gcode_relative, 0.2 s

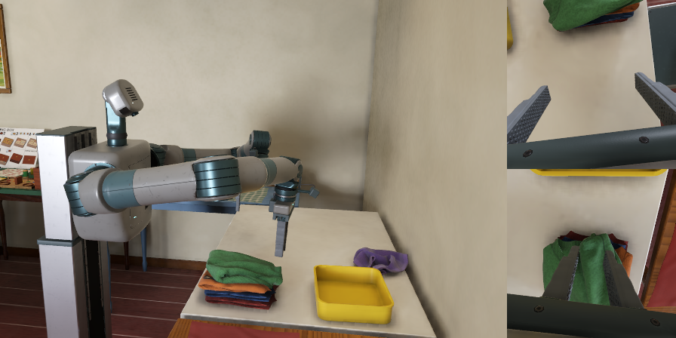R 602 -76 938, -6 2 -100, -11 -99 -2, 37. L 498 177 982, 0 -34 -94, -100 0 0, 127. Base. Camera 657 -1308 1472, -11 97 -22, 99 12 2

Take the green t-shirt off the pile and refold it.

T1 G91 G1 X-2.8 Y7.6 Z-24.4 A-0.8 B-1.9 C3.7 S28.7
T2 G91 G1 X-0.1 Y0.3 Z0.0
